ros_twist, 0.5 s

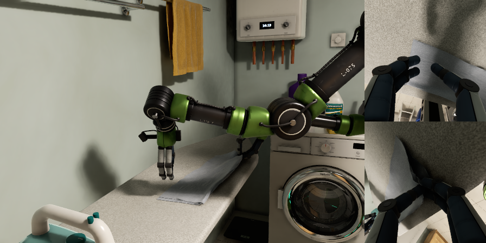R 542 -10 907, 47 35 -81, -66 -48 -58, 0, tips 0 -9 144, 12 2 146, -12 4 147. L 669 370 955, -1 3 -100, 26 -97 -3, 18, tips 0 18 145, 12 -17 146, -12 -16 147. Camera 218 1182 1318, 43 -88 -22, -90 -43 -4

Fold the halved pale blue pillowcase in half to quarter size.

right_twist: {linear: {x: -0.001, y: -0.002, z: 0.001}, angular: {x: 0.02, y: -0.04, z: 0.00}}
right_gripper: {position: 0.000}
right_thumb: {thumb_x: 0.000, thumb_y: 0.000, thumb_z: 0.000}
right_index: {index_x: 0.000, index_y: 0.000, index_z: 0.000}
right_middle: {middle_x: 0.000, middle_y: 0.000, middle_z: 0.000}
left_twist: {linear: {x: 0.000, y: -0.001, z: 0.001}, angular: {x: 0.00, y: 0.00, z: 0.00}}
left_gripper: {position: 0.018}
left_thumb: {thumb_x: 0.000, thumb_y: 0.000, thumb_z: 0.000}
left_index: {index_x: 0.000, index_y: 0.000, index_z: 0.000}
left_middle: {middle_x: 0.000, middle_y: 0.000, middle_z: 0.000}
